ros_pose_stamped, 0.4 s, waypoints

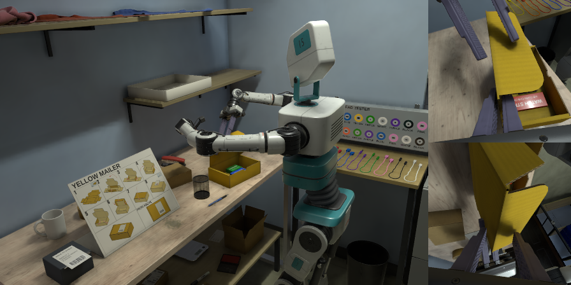R 506 -20 215, -12 76 -64, -90 19 40, 51. L 528 36 147, -18 -69 -70, -96 27 -1, 9. Base. Camera -466 1491 850, 53 -77 -35, -84 -55 -5
right_pose: {position: {x: 0.5055, y: -0.0202, z: 0.2151}, orientation: {x: -0.506, y: 0.752, z: 0.384, w: 0.178}}
right_gripper: {position: 0.0509}
left_pose: {position: {x: 0.5277, y: 0.0356, z: 0.1465}, orientation: {x: 0.558, y: -0.735, z: 0.236, w: 0.304}}
left_gripper: {position: 0.0090}
base: {forward: 0.0000, left: 0.0000, turn_left: 0.000}

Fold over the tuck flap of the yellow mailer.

right_pose: {position: {x: 0.5088, y: -0.0167, z: 0.2021}, orientation: {x: -0.478, y: 0.759, z: 0.420, w: 0.138}}
right_gripper: {position: 0.0504}
left_pose: {position: {x: 0.5282, y: 0.0347, z: 0.1456}, orientation: {x: 0.563, y: -0.733, z: 0.233, w: 0.303}}
left_gripper: {position: 0.0061}
base: {forward: 0.0000, left: -0.0001, turn_left: 0.000}
